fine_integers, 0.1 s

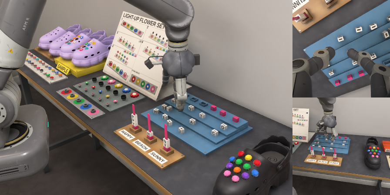R 582 67 120, -1 2 -100, 17 99 2, 24, tips 0 -25 176, 30 125 157, 0 23 179, -30 124 157. Base. Camera 277 -920 666, 18 87 -45, 97 -23 -7
58247,6716,11970,-2680,-31216,-265,2405,0,-2468,17636,3034,12502,15655,0,2267,17852,-3034,12436,15734,0,0,0

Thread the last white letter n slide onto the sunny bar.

61264,10709,9867,1761,-31336,-70,2403,0,-2480,17631,3034,12524,15659,0,2302,17848,-3034,12351,15775,-5,0,3
